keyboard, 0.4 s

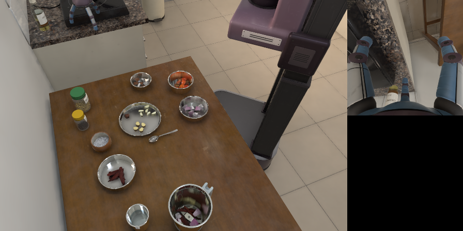R -432 771 1190, 0 100 0, -41 0 -91, 142, tips 0 -82 147, 71 41 147, -71 41 147. Camera 1756, -1 80 61, 100 1 0

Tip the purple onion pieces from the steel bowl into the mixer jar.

> d14 s11
